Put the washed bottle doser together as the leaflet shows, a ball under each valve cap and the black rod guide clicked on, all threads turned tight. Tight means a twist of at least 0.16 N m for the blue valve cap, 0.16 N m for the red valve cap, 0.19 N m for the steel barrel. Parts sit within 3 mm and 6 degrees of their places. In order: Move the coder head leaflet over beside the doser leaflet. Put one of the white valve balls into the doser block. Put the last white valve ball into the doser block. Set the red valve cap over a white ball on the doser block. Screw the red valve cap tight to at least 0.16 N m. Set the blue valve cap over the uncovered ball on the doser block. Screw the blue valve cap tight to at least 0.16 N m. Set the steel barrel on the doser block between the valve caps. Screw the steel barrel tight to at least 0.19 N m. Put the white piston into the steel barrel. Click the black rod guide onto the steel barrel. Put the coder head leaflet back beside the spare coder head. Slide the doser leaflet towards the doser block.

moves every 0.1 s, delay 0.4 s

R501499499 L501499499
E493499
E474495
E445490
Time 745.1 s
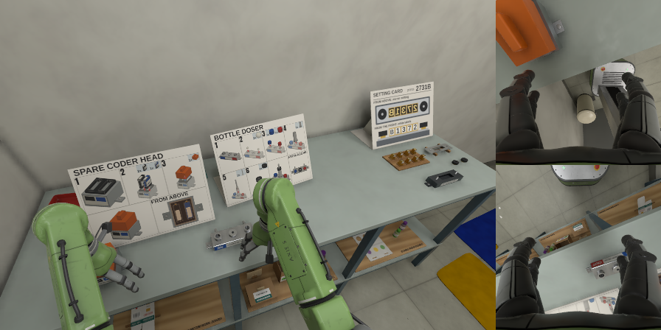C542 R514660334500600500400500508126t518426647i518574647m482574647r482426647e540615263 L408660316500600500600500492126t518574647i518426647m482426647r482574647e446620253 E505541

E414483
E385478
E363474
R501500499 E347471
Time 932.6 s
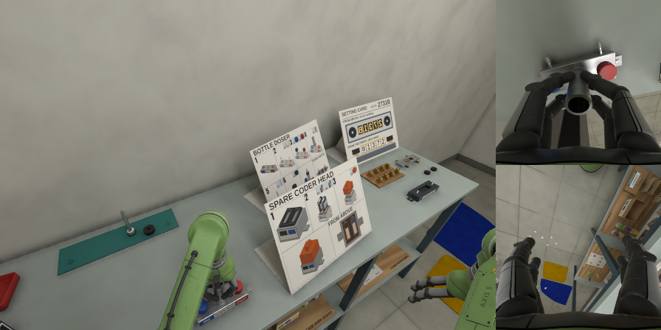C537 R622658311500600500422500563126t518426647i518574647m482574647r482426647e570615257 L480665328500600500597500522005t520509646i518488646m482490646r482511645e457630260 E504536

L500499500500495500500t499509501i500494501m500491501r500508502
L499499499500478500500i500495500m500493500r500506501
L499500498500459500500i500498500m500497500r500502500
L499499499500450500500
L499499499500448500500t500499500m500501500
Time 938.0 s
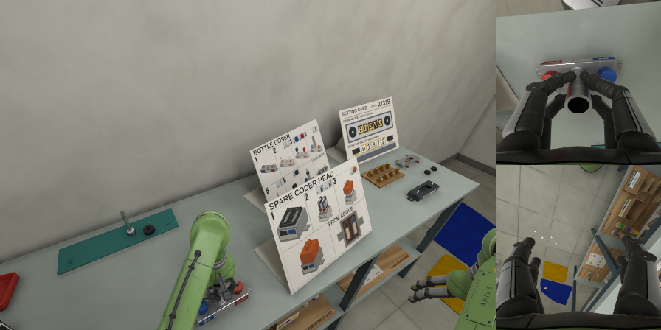C537 R622658311500600500422500563126t518426647i518574647m482574647r482426647e571615257 L480665328500600499402500479004t519509646i518489646m482490645r482511645e456626259 E504536

L499498499501551500500
L500499499501552500500
L500498499500552500500
L499498499500551500500t499492496i500513494m500510496r500488495
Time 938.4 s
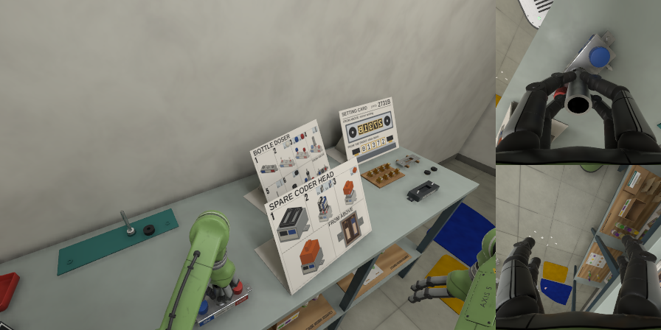C537 R622658311500600500422500563126t518426647i518574647m482574647r482426647e571615257 L480665328500600499415501553004t519509646i518489646m482490645r482511645e457629260 E504536

L499498499500551500500
L500498499500552500500
L499499499500552500500
L499498499500551499500
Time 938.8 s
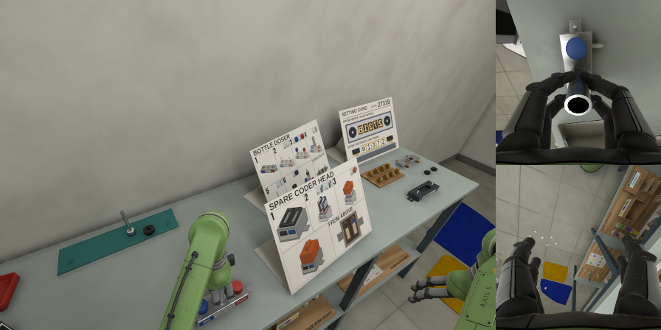C537 R622658311500600500422500563126t518426647i518574647m482574647r482426647e571615257 L480665328500600500477500597004t519509646i518489646m482490645r482511645e457630260 E504536

L499498499500551499500
L499499499501552500500
L499498499501548500500
L499498499500530500500
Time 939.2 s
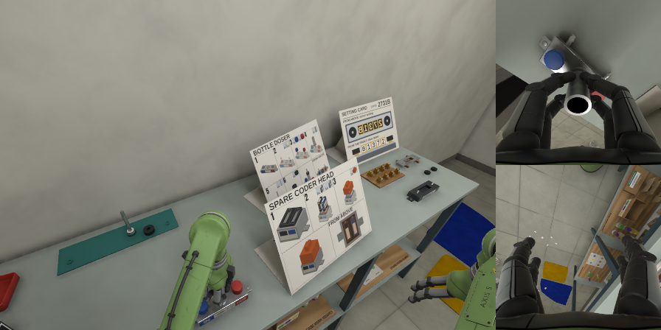C537 R622658311500600500422500563126t518426647i518574647m482574647r482426647e570615257 L480665328500600499544501590004t519509646i518489646m482489645r482510645e457630260 E504536

hold
Lt499494497i500512495m500509496r500490496
Lt499495498i500510496m500507497r500492497
Lt499493497i500512495m500509496r500490496
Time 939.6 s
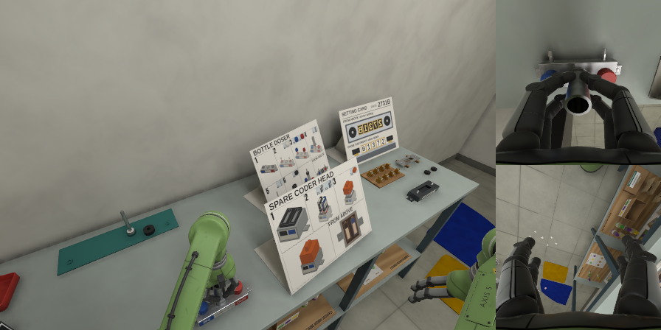C537 R622658311500600500422500563126t518426647i518574647m482574647r482426647e570615257 L480665328500600500595500530004t519509646i518489646m482489645r482510645e457630260 E504536

Lt499492496i500514494m500511495r500488495
L499498499t499494497i500509496m500507497r500492496
L499497499t499495498r500492497
hold
Li500510496
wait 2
Lt499495498i500508497m500505498r500493497
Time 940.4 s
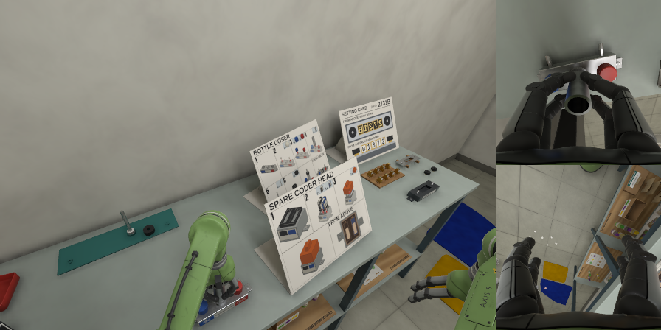C537 R622658311500600500422500563126t518426647i518574647m482574647r482426647e570615257 L480665328500600500596500527005t519510646i518489646m482489645r482511646e457630260 E504536

Lt499501499i500502499m500500499r500499499
Lt499507500i500495500m500494501r500505500
L499498499500495500500t500508500i500493500m500493501r500507500
L499499499500476500500t500508501i500493500m500493501r500507501
L499500499500456500500t500504501
L499500499500447500500t500501500i500498500m500499500r500502500
L499500499500446500500
L499499499500445500500i500501500
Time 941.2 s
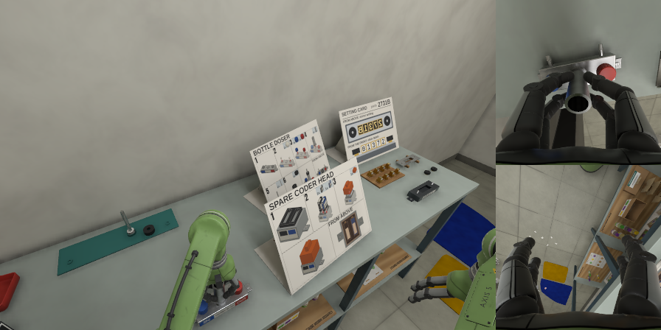C537 R622658311500600500422500563126t518426647i518574647m482574647r482426647e570615257 L480665328500600500594500535018t518517646i518484646m482483646r482516646e457629260 E504536

L499499499500445500500
L500500498500445500500e499495498
L500500499500445500500e500500499
L499499499500445500500e500502501
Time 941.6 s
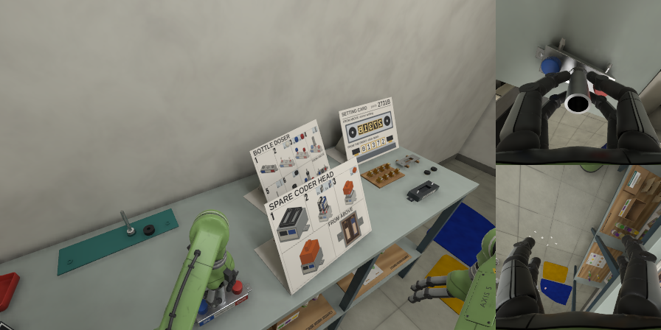C537 R622658311500600500422500563126t518426647i518574647m482574647r482426647e570615257 L480665328500600500542500591023t518519646i518481646m482481646r482519646e456624258 E504536

L499499499500445500500
L499500499500445500500e500498500
L499499499500446500500e500501501
L499499499500446500500e500502502
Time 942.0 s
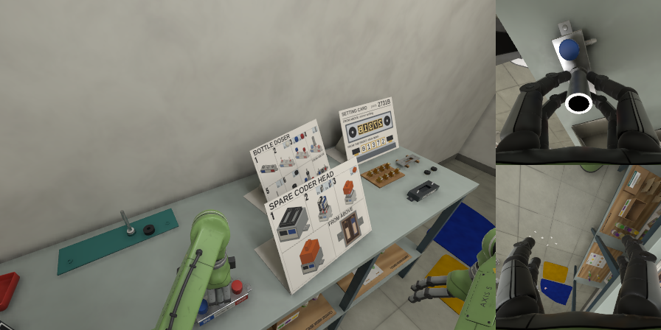C537 R622657311500600500422500563126t518426647i518574647m482574647r482426647e570615257 L480664328500600500470500596022t519519646i518481646m482481646r482519646e456622258 E504536

L499499500500445500500e500500501
L499500499500445500500e500499501
L499500499500445500500e500499500
L500500499500445500500e500500501
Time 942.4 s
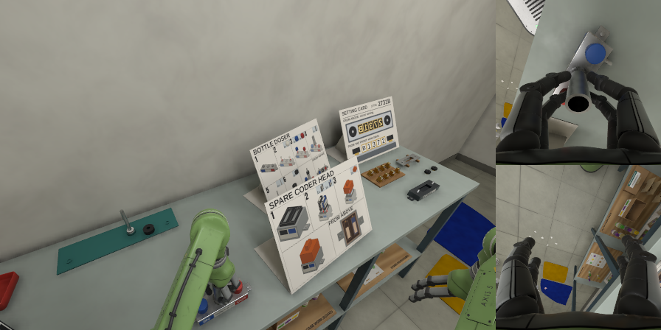C537 R622656311500600500422500563126t518426647i518574647m482574647r482426647e571614257 L480663328500600500406500533022t519519646i518481646m482481646r482519646e456621258 E504536

L500499499500445500500e500501501
L499499499500445500500e500501501
L499499499500445500500e500500500
L499500499500445500500e500499500
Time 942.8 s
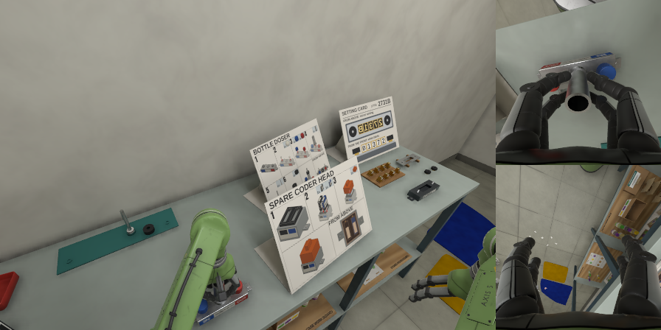C537 R622657311500600500422500563126t518426647i518574647m482574647r482426647e571614257 L480664328500600500412500453022t519519646i518481646m482481646r482519646e456621258 E504536

L499500499500445500500e500500500
L499500499501445500500e500501500
L499499499501445500500e500501500
L499499499500445500500e500500500
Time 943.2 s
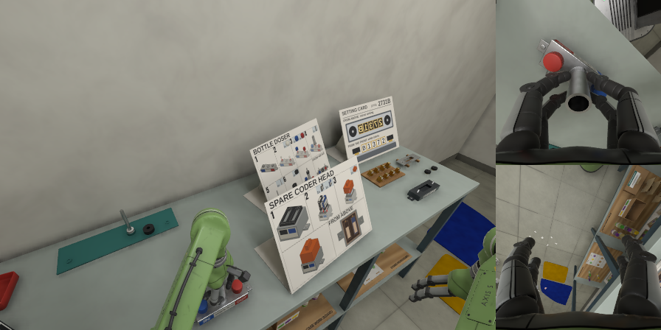C537 R622656311500600500422500563126t518426647i518574647m482574647r482426647e571614257 L480663328500600500466499406022t519519646i518481646m482481646r482519646e456621258 E504536

L499499499500449500500e500500501
L499500499500468500500
hold
L499499499501498500500
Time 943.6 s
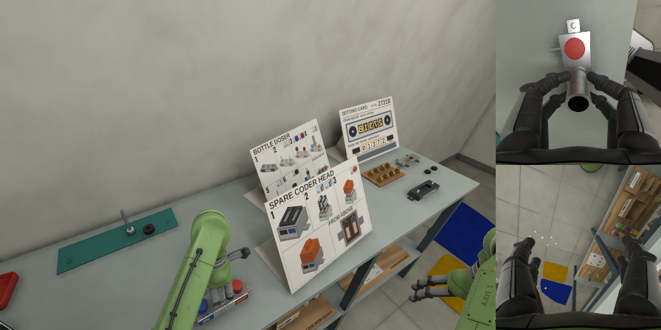C537 R622656311500600500422500563126t518426647i518574647m482574647r482426647e571614257 L480663328500600500556500417022t519519646i518481646m482481646r482519646e456621258 E504536

hold
hold
hold
hold
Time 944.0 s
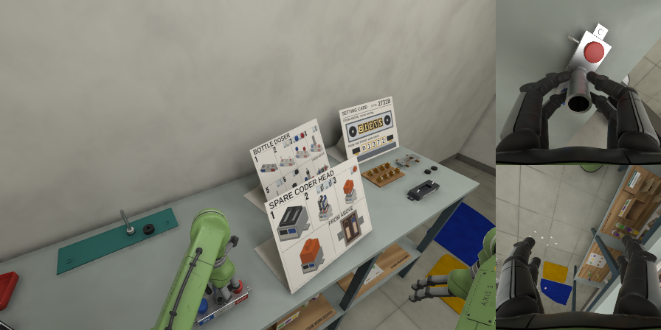C537 R622656311500600500422500563126t518426647i518574647m482574647r482426647e571614257 L479663328500600500583500444022t519519646i518481646m482481646r482519646e456621258 E504536

L500500499
L500501499
hold
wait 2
Lt500496500i500504500m500504500r500496500
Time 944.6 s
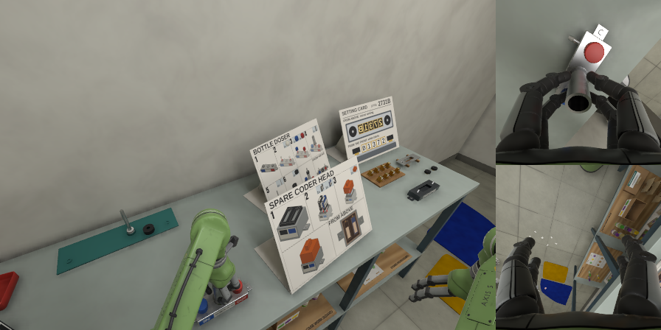C537 R622656311500600500422500563126t518426647i518574647m482574647r482426647e571614257 L480663328500600500583500444022t519519646i518481646m482481646r482519646e456621257 E504536

L499499499500501499500
Lt500496500i500504500m500504500
L499500499500504500500t500496500i500504500m500504500r500496500
L499500499500522500500t500496500i500504500m500504500
L499500499500542500500t500496500i500499500m500505500r500496500
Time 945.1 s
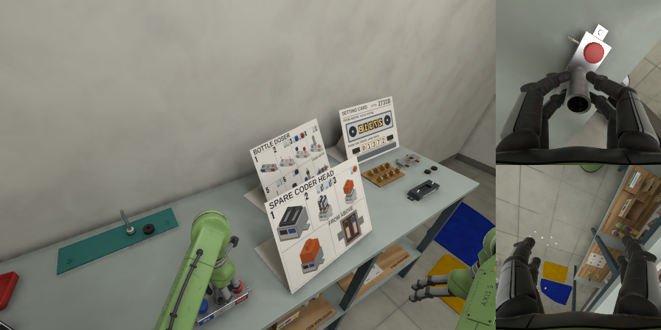C537 R622656311500600500422500563126t518426647i518574647m482574647r482426647e571614257 L480664328500600500583500444016t518516646i518484646m482483646r482517646e456621257 E504536

L499500499500551500500t500502500i500499500m500499500r500496500
L499500499500552500500t500495498i500510497m500508497r500492497
L499500499500552500500t500484492i500527487m500524487r500477488e501502502
L499499500500552500500t500474486i500538477m500536477r500466478e500498502
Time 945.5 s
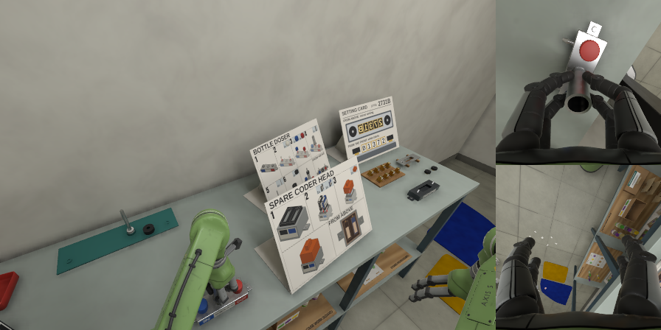C537 R622656311500600500422500563126t518426647i518574647m482574647r482426647e571614257 L480664328500600500560500420010t519512646i518486647m482488647r482513646e456623258 E504536

L500499499500552500500t499477487i500535478m500532479r500469480e500499501
L500498498500552500500t498482490i500531481m500527483r500473484e500499501
L500498498500552500500t497487492i500528484m500523486r500476486e500499501
L500498498500552500500t497489494i500525487m500520489r500479489e500499500
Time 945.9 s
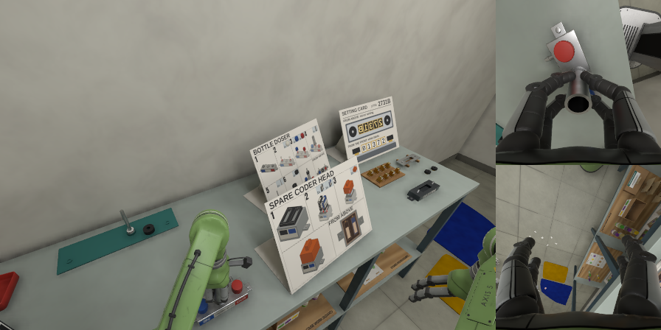C537 R622657311500600500422500563126t518426647i518574647m482574647r482426647e571614257 L479664328500600500496500400004t520509645i518489646m482492645r482508644e456625258 E504536

L499498498500552500500t497490494i500522488m500518490r500482490e500499501
L499498498500553500500t497491495i500521489m500516491r500483491e500499501
L499498498500553500500t497492496i500520490m500515492r500484492e500498501
L499498498500552500500e500498502
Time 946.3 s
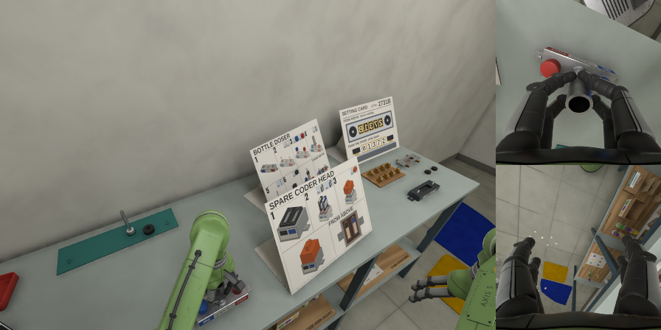C537 R622657311500600500422500563126t518426647i518574647m482574647r482426647e570614257 L480665328500600500420500440000t521506644i518489646m482493644r482508644e456625258 E504536

L499498498500552500500e500499501
L498498498500552500500t498490495i500521490m500516492r500483492e500499501
L498498499500552500500e500499502
L498498499500552500500i500520490r500484492e500499502
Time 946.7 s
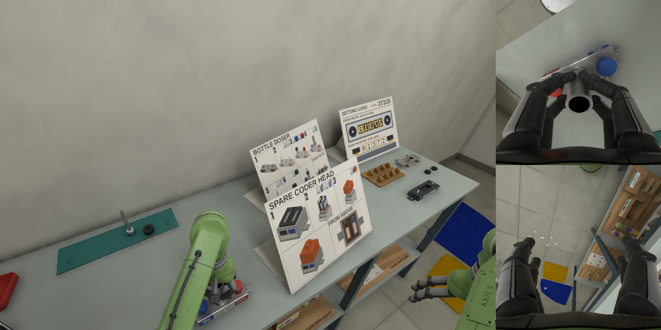C537 R622657311500600500422500563126t518426647i518574647m482574647r482426647e570614257 L480665328500600500401500515001t521507644i518489646m482493644r482508644e456625258 E504536

L498498499500547500500e500499501
L498498499500541500500t497491496i500519491m500514493r500485493e500499501
L498498499501535500500i500519492e500499501
L498498500501529500500i500518492e500498501
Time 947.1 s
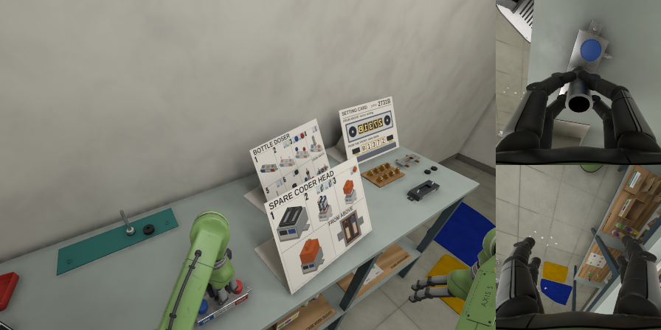C537 R622657311500600500422500563126t518426647i518574647m482574647r482426647e570614257 L480665328500600500433500574001t521507644i518489646m482494645r482509645e456625258 E504536

L498498500500524500500m500513494r500486494
L498499499500521500500t498493497i500517492m500512494r500487494
Re500501500 L498498500501520500500t497494497i500516493m500510495r500488495e500498500
L498498500501520500500t497496498i500514494m500508496r500490496
